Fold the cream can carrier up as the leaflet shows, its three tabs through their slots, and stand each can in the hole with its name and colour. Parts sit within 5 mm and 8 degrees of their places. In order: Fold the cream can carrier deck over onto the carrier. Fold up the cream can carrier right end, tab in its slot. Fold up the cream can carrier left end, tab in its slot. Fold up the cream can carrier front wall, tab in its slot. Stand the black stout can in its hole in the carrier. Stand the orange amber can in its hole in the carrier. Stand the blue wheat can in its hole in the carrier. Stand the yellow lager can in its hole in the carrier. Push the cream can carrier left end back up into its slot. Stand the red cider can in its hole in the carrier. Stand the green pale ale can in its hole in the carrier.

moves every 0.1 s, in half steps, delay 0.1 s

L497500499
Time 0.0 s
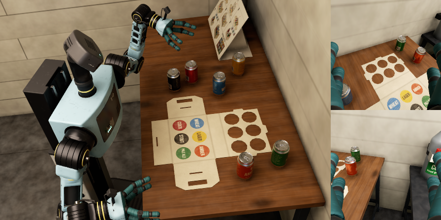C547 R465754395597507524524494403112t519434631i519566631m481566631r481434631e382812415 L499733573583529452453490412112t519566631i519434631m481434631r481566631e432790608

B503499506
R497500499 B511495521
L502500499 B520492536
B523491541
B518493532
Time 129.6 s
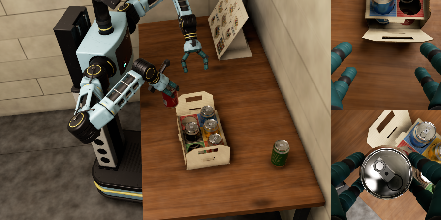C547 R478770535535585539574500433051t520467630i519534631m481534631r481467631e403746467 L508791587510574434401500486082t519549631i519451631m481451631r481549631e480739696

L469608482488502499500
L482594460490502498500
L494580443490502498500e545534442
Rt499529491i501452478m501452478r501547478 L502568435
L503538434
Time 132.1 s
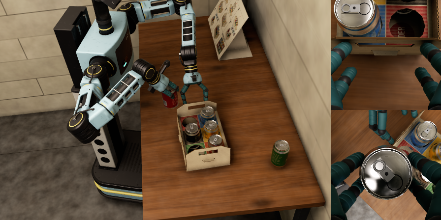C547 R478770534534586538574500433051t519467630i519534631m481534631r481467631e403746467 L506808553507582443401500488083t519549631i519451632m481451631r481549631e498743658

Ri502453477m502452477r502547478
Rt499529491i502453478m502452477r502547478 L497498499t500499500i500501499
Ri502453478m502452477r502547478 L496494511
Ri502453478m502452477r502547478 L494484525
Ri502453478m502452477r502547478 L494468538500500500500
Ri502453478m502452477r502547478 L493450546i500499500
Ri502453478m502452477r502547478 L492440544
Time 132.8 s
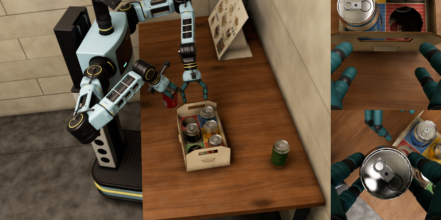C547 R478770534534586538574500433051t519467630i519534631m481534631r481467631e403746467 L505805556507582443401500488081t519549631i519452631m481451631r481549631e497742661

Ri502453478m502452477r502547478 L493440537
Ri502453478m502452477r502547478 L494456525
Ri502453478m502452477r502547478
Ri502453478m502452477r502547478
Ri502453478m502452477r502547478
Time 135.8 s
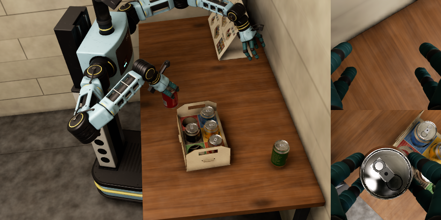C547 R478770534534586538574500433051t519467630i519534631m481534631r481467631e403746467 L584787609545586476454499411082t519549631i519451631m481451631r481549631e496738666

Ri503453478m503453478r503547478 L498498501
Ri503453478m503453478r503547478
Ri503453478m503453478r503547478
Ri503453478m503453478r503547478 B502494497
Ri503453478m503453478r503547478 B506485492
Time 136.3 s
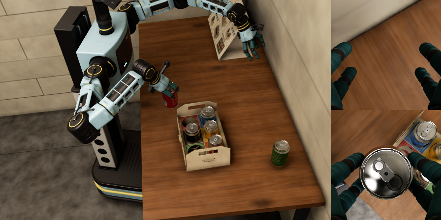C547 R478770534534586538574500433051t519467630i519534631m481534631r481467631e403746467 L584787609546586476454500411082t519549631i519451631m481451631r481549631e496738666

Ri503453478m503453478r503547478 B511474486
Ri503453478m503453478r503547478 B515464481
Ri503453478m503453478r503547478 B518455476
Ri503453478m503453478r503547478 B520448472
Ri503453478m503453478r503547478 B521442470
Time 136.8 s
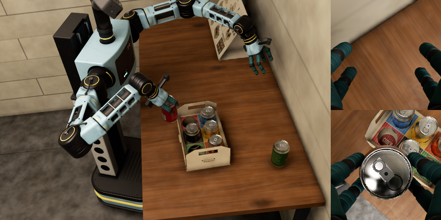C547 R477770510537586536569500428051t519467630i519534631m481534631r481467631e398746450 L588787577544586473448500414082t519549631i519451631m481451631r481549631e502738644

Ri503453478m503453478r503547478 B523439468
Ri503453478m503453478r503547478 B523439467
Ri503453478m503453478r503547478 B523440468
Ri503453478m503453478r503547478 B522443470
Ri503453478m503453478r503547478 B520448473
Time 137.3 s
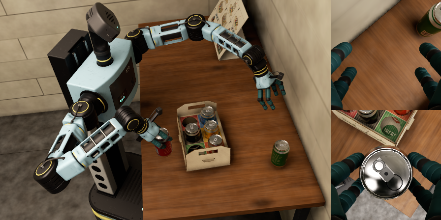C547 R470770466541586531560500420051t519467630i519534631m481534631r481467631e384746417 L588787520540586469438500421082t519549631i519451631m481451631r481549631e511738597

Ri503453478m503453478r503547478 B517455476
Ri503453478m503453478r503547478 B514463480
Ri503453478m503453478r503547478 B511473486
Ri503453478m503453478r503547478 B507484492
Ri503453477m503453477r503547477
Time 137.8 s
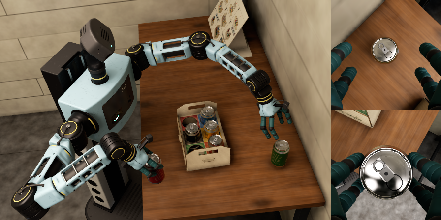C547 R462770439543586528554500416051t519467630i519534631m481534631r481467631e373746395 L585786484538586466433500426082t519549631i519451631m481451631r481549631e514738564

Ri503453477m503453477r503547477
Ri503453478m503453478r503547478
Ri503453478m503453477r503547477
Ri503453478m503453477r503547477
Ri503453478m503453477r503547477
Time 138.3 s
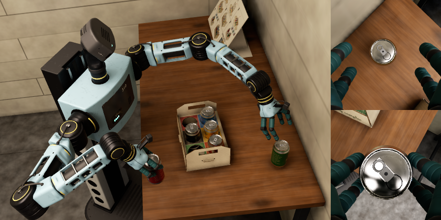C547 R463770440543586528554500416051t519467630i519534631m481534631r481467631e372746394 L585786484538586465433500426082t519549631i519451631m481451631r481549631e514738562

Ri503453478m503453478r503547478
Ri503453478m503453478r503547478
Ri503453478m503453478r503547478
Ri503453478m503453478r503547478
Ri503453478m503453478r503547478
Ri503453478m503453478r503547478
Ri503453478m503453478r503547478
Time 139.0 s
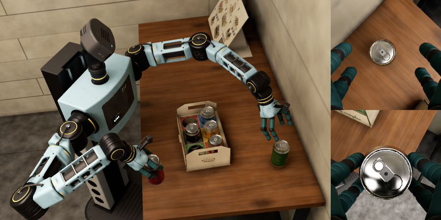C547 R463770439543586528554500416051t519467630i519534631m481534631r481467631e372746394 L585787484538586465433500426082t519549631i519451631m481451631r481549631e514738562

Ri503453478m503453478r503547478
Ri503453478m503453478r503547478 L501516502
Ri503453478m503453477r503547477 L507540501
Ri503453478m503453477r503547477 L511570499500498500500
Ri503453478m503453477r503547477 L515594499
Ri503453478m503453477r503547477 L515598499
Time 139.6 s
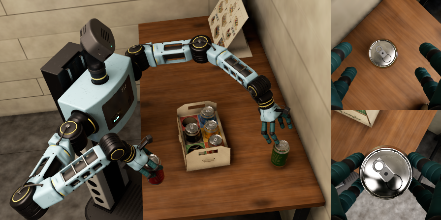C547 R462770439543586528554500416051t519467630i519534631m481534631r481467631e372746394 L586793483538586466433500426082t519549631i519451631m481451631r481549631e515740561

Ri503453478m503453477r503547477 L513592498499498498500t500498500i500503500m500502500r500497500
Ri503453478m503453477r503547477 L510580497t500496500i500506500m500504500r500495500
Ri503453478m503453477r503547477 L505568497t500496500r500495500
Ri503453478m503453477r503547477 L504550498t500496500i500506500m500505500r500495500
Ri503453478m503453477r503547477 L500530500t500496500i500506500m500505500r500495500
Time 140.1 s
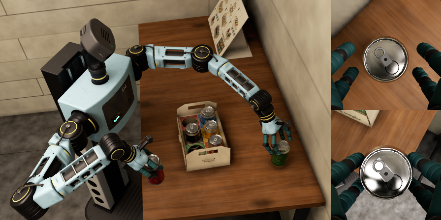C547 R463770439543586528554500416051t519467630i519534631m481534631r481467631e372746394 L589811482538586466434500425073t519545631i519456631m481454631r481545631e515749556

Ri503453478m503453477r503547477 L498514501t500496500i500505500m500505500r500495500
Ri503453478m503453477r503547477 Lt500496500i500505500m500505500r500495500
Ri503453478m503453477r503547477 Lt500496500i500505500m500505500r500495500
Ri503453478m503453477r503547477 Lt500495500i500505500m500505500r500495500
Ri503453478m503453477r503547477 Lt500495500i500505500m500505500r500495500
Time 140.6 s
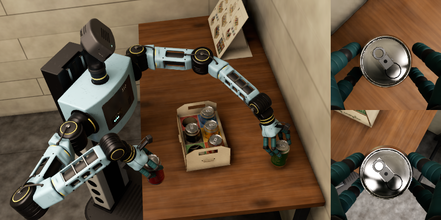C547 R463770439543586528554500416051t519467630i519534631m481534631r481467631e372746394 L589814482539586466434500425060t519539631i519463631m481461631r481538631e515751555

Ri503453478m503453477r503547477 Lt500495500i500500501m500505500r500495500
Ri503453478m503453477r503547477 Lt500500499m500505500r500495500
Ri503453478m503453477r503547477 Lt500492498i500514498m500513498r500487498
Ri503453478m503453477r503547477 Lt500479495i500534490m500532491r500469491
Ri503453478m503453477r503547477 Lt500468490i500548479m500547480r500455480
Ri503453478m503453477r503547477 Lt500468490i500548478m500547479r500453479
Ri503453478m503453477r503547477
Ri503453478m503453477r503547477
Ri503453478m503453477r503547477
Ri503453478m503453477r503547477 L499498503
Ri503453478m503453477r503547477 L500496504
Ri503453478m503453477r503547477
Ri503453478m503453477r503547477
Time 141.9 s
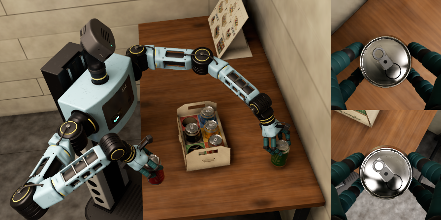C547 R463770439543586528554500416051t519467630i519534631m481534631r481467631e372746394 L589814482538586466434500425051t519533630i519466631m481466631r481533631e515751555

Ri503453478m503453477r503547477
Ri503453478m503453477r503547477
Ri503453478m503453477r503547477
Ri503453478m503453477r503547477
R500496509500498500500i503453478m503453477r503547477 L497490504
R509498531500490500500i503453478m503453477r503547477 L497472504
R521498561500480500500i503453478m503453477r503547477 L492448506
R535498594500466500500i503453478m503453477r503547477 L479422512
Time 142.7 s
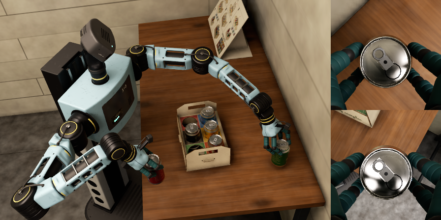C547 R463770440543586529555500417051t519467630i519534631m481534631r481467631e374746393 L589813483539586466434500425051t519533630i519466631m481466631r481533631e515751556

R545498620500458500500i504453478m503453477r503547477 L461402521
R552496635500452500500i504453478m503453477r503547477 L444392532
R554496643501452497500i504453478m503453477r503547477e671496512 L432390538
R553496645501450497500i504453478m504453477r503547477 L424392541e487438578
R553498645501450497500i504453478m504453477r503547477 L423392542
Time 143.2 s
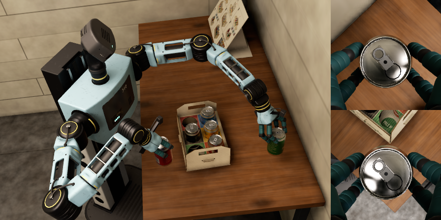C547 R472770462533586539576501435051t519467630i519534631m481534631r481467631e401747391 L582795486539585466434500425051t519533630i519466631m481466631r481533631e515741567

R553498645501450497500i504453478m504453477r504547477 L422394540
R553498645501450497500i504453478m504453477r504547477 L427400538
R555498645501450497500i504453478m504453477r504547477 L438414533
R555498645501450497500i504453478m504453477r504547477 L450434525
R555498645501450497500i504453478m504453477r504547477 L468458516
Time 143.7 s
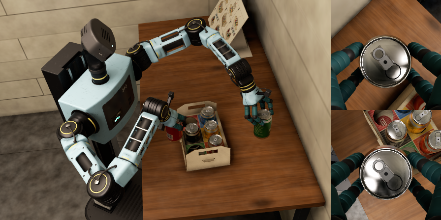C547 R483771491518586548593500464051t519467630i519534631m481534631r481467631e433746404 L568776494539585466434500425051t519533630i519466631m481466631r481533631e511731581

R554498643501450497500i504453478m504453477r504547477
R554498643501450497500i504453478m504453477r504547477
R551498636502452499500i504453478m504453477r504547477
R543496619504460498500i504453478m504453477r504547477
R531496592503470496500i504453478m504453477r504547477
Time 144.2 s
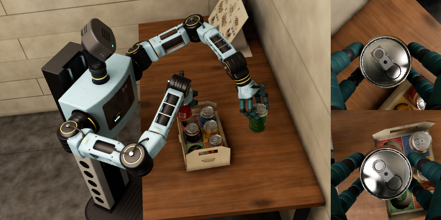C547 R494771519500586550600501498051t519467630i519534631m481534631r481467631e454745430 L565771496539586466434500425051t519533630i519466631m481466631r481533631e510729583

R518496556503482496500i504453478m504453477r504547477 Lt499470491i501548478m501547479r501454479
Ri504453478m504453477r504547477
Ri504453478m504453477r504547477
Ri504453478m504453477r504547477
Ri504453478m504453477r504547477
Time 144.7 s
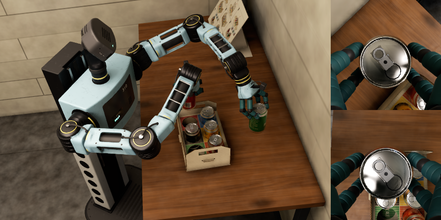C547 R498771531494586551599500512051t519467630i519534631m481534631r481467631e459744443 L565771496539586466434500425051t519533630i519466631m481466631r481533631e510729583

Ri504453478m504453477r504547477 Li501548478m501547479r501454479
Ri504453478m504453477r504547477 Li501548478m501547479r501454479
Ri504453478m504453477r504547477 Li501548478m501547479r501454479
Ri504453478m504453477r504547477 L495494498i501548478m501547479r501454479
Ri504453478m504453477r504547477 L494494496i501548478m501547479r501454479
Ri504453478m504453477r504547477 Li501548478m501547479r501454479
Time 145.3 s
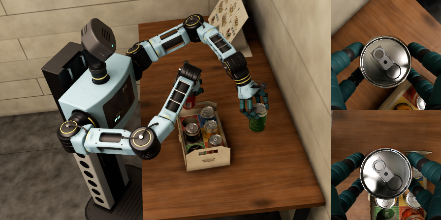C547 R498771531494586551599500512051t519467630i519534631m481534631r481467631e459744443 L565771496539586466434500425051t519533630i519466631m481466631r481533631e510729583

Ri504453478m504453477r504547477 Li501548478m501547479r501454479
Rt499529492i504453478m504453477r504547477 Li501548477m501547478r501454478
Ri504453478m504453477r504547477 Li501548477m501547478r501454478
Ri504453478m504453477r504547477 Li501548477m501547478r501454478
R496498500i504453478m504453477r504547477 Li501548477m501547478r501454478
R496512500i504453478m504453477r504547477 Li501548477m501547478r501454478
R495534503497500499500i504453478m504453477r504547477 Li501548477m501547478r501454478
R495562504495500498500i504453478m504453477r504547477 Li501548477m501547478r501454478
R495586504i504453478m504453477r504547477 Li501548477m501547478r501454478
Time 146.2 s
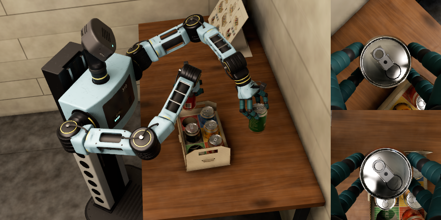C547 R498773532494586551599500512051t519467630i519534631m481534631r481466631e459745443 L565771495539586466434500425051t519533630i519466631m481466631r481533631e510729583

R496600502496500500500i504453478m504453477r504547477 Li501548477m502547478r502454478
R496604500i504453478m504453477r504547477 Li502548477m502547478r502454478
R495596498i504453478m504453477r504547477 Li502548477m502547478r502454478
R495586498i504453478m504453477r504547477 Li502548477m502547478r502454478
R495578498i504453478m504453477r504547477 Li502548477m502547478r502454478
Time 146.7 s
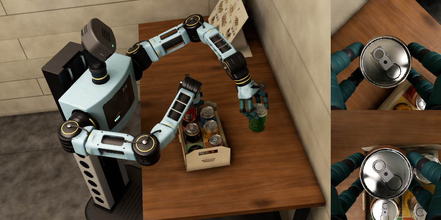C547 R498792532494587549599500512051t519467630i519534631m481534631r481466631e459754443 L565771495539586466434500425051t519533630i519466631m481466631r481533631e510729583

R496574497i504453478m504453477r504547477 Li502548477m502547478r502454478
R496568497i504453478m504453477r504547477 Li502548477m502547478r502454478
R497564499i504453478m504453478r504547477 Li502548477m502547478r502454478
R496552500i504453478m504453478r504547477 Li502548477m502547478r502454478
R496540502t499527493i502457481m502457481r502543480 Li502548477m502547478r502454478
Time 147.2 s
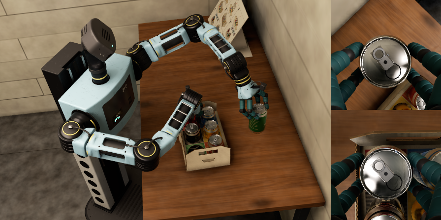C547 R498807532494587548599500512051t519467630i519534631m481534631r481466631e458761442 L565771495539586466434500425051t519533630i519466631m481466631r481533631e510729583

R496526500t499512498i502479495m502479495r502522495 L496496500i502548477m502547478r502454478
R498514501t500499500i500501500m500501500r500499500 Li502548477m502547478r502454478
Rt500498500i500503500m500503500r500498500 Li502548477m502547478r502454478
R497502499t500497500i500504500m500504500r500497500 Li502548477m502547478r502454478
Rt500498500r500498500 Li502548477m502547479r502454479
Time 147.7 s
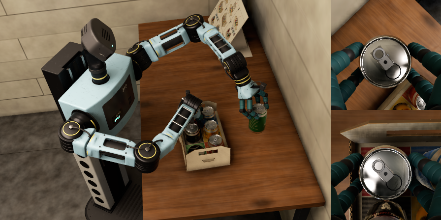C547 R498813532494587548599500512055t519464631i519536631m481536631r481464631e458763443 L564771495539586466434500425051t519533630i519466631m481466631r481533631e510729583

Li502548477m502547479r502454479
Rt500499500 Li502548477m502547479r502454479
Li502548477m502547479r502454479
Li502548477m502547479r502454479
R496480500e501486497 L477496498500506500500i502548477m502547479r502454479
R496456500t500498500i500502500m500502500r500498500e503476496 L450496498500516500500t499471492i502548477m502547479r502454479
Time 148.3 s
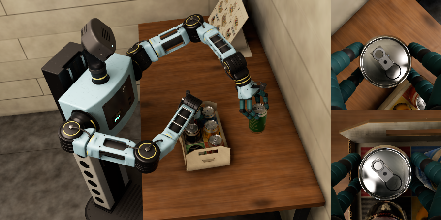C547 R498813532494587548599500512060t519462631i519538631m481538631r481462631e458764443 L564771495539586466434500425051t519533630i519466631m481466631r481533631e510729583

R493428499t500489500i500511500m500511500r500489500e504464494 L414496497500528500500i502548477m502547479r502454479
R488408497e505454493 L383496497500540500500i502548477m502547479r502454479
R461410488e498458472 L360496495500546500500i502547477m502546479r502454479
R426424476t500497500 L348496494500550500500i502547477m502546478r502454478
R393440468500498500500 L345496493501552502500i502547477m502546478r502454478
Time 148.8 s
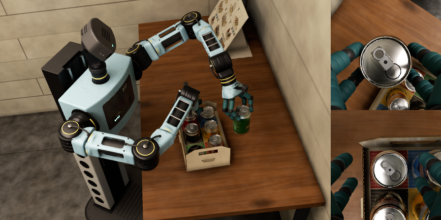C547 R495799532495587548599500511080t519452631i519548631m481548631r481452631e458757441 L546771494531585458419500441051t519533630i519466631m481466631r481533631e508730590

R376450460 L345498493501554502500i502547477m502546478r502454478e487502529
R369456459 L345498493501554502500i502547477m502546478r502454478e488498521
R366460458 L346498495501552502500i502547477m502546479r502454478
R380466463 L360498495501548502500i502547477m502546479r502454478
R400472469 L382498495501540502500i502547477m502546479r502454478
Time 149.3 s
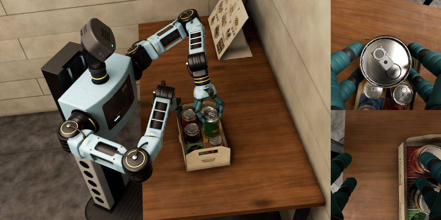C547 R470789523496587549599499511082t519451631i519549631m481549631r481451631e451751424 L513771492513586450403501476051t519533630i519466631m481466631r481533631e505730596

R431480478 L418498496501528502500i502547477m502546478r502454478
R461490488 Li502547477m502546478r502454478
Li502547477m502546478r502454478
Li502547477m502546479r502454478
Li502547477m502546479r502454478
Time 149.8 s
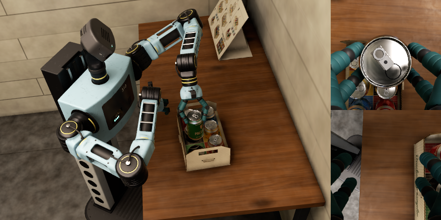C547 R461786521494587548599500512082t519451631i519549631m481549631r481451631e449750420 L503771492506586449401500488051t519533630i519466631m481466631r481533631e505730596

Li502547477m502546479r502454478
Li502547477m502546479r502454478
L494512501i502547477m502546479r502454478
L494534501503502501500i502547477m502546479r502454478
L495562503504502500500i502547477m502546479r502454478
L495586503504502500500i502547477m502546479r502454478
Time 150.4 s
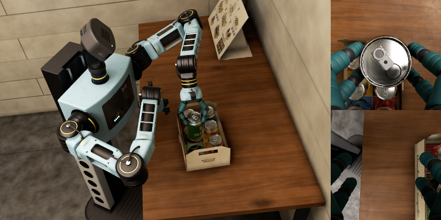C547 R461786521494587548599500512082t519451631i519549631m481549631r481451631e449750420 L503774492506586449401500488051t519533630i519466631m481466631r481533631e505731596

L495600503i502547477m502546479r502454478e509526491
L495604503503500501500i502547477m502546479r502454478
L494598501i502547477m502546479r502454478
L494588501i502547477m502546479r502454478
L496580500i502547477m502546479r502454478
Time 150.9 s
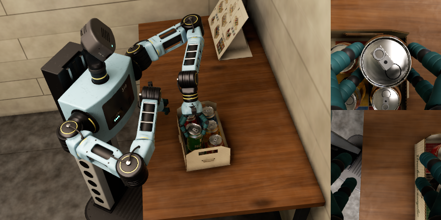C547 R461786521494587548599500512082t519451631i519549631m481549631r481451631e449750420 L502794492505587451401500489051t519533630i519466631m481466631r481533631e507736595

L496576502i502547477m503546479r502454478
L496570502i502547477m503546479r502454478
L496564502i502547477m503546479r503454478
L495552503i502547477m503546479r503454478
L495540503t499473493i502543481m502543482r502458482
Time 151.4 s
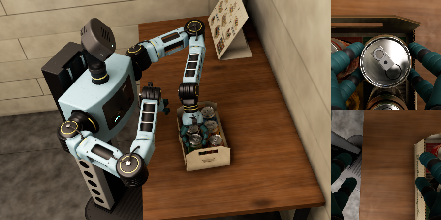C547 R461786520494587548599500512082t519451631i519549631m481549631r481451631e449750420 L502809492505587451401500489051t519533630i519466631m481466631r481533631e509743592

L496526502t499488498i501521495m501521495r501479495
L496514502t500501500i500499500m500499500r500501500e502500495
L496506502t500502500i500498500m500497500r500503500
Lt500504500i500497500m500497500r500504500
Li500498500m500498500
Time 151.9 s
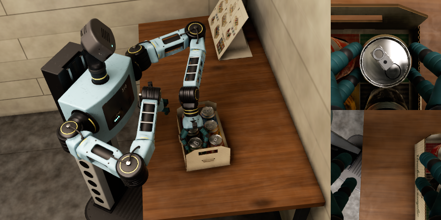C547 R461786521494587548599500512082t519451631i519549631m481549631r481451631e449750420 L502813492505587451401500489057t519536630i519463631m481463631r481535631e509744592

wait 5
L497500499
hold
hold
L497478499
L497454499
L497426499
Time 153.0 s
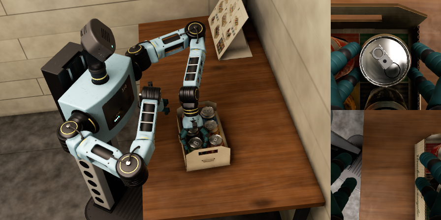C547 R461786521494587548599500512082t519451631i519549631m481549631r481451631e449750420 L502812492505587451401500489061t519538630i519461631m481462631r481537631e509744592

L497408499t500505500i500495500m500494500r500506500
L497392499t500511500i500490500m500489500r500512500
L497384499t500510501e487456511
L497378499e486452509
L497378499
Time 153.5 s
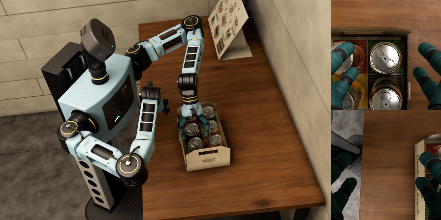C547 R461786521494587548599500512082t519451631i519549631m481549631r481451631e449750420 L502793492505587451401500489079t519548631i519453631m481453631r481547631e507738594

L497392499
L497412499
L497444499
hold
hold
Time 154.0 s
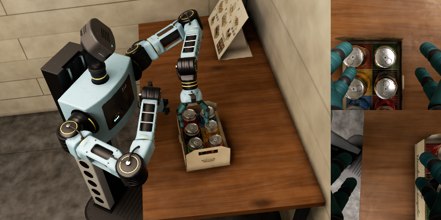C547 R461786521494587548599500512082t519451631i519549631m481549631r481451631e449750420 L502775492505587451401500489082t519549631i519452631m481451631r481549631e505731595

hold
hold
hold
hold
hold
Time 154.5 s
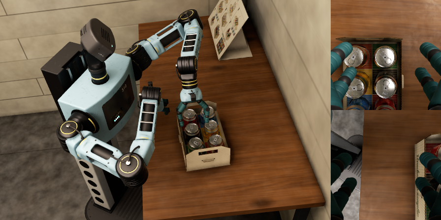C547 R461786521494587548599500512082t519451631i519549631m481549631r481451631e449750420 L502774492505587451401500489082t519549631i519452631m481451631r481549631e505730595

hold
hold
hold
hold
hold
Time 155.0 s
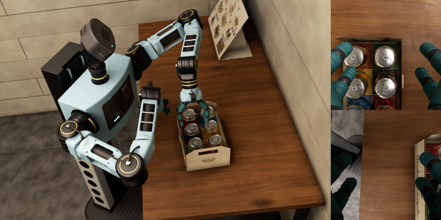C547 R461786521494587548599500512082t519451631i519549631m481549631r481451631e449750420 L502774492505587451401500489082t519549631i519452631m481451631r481549631e505730595

done
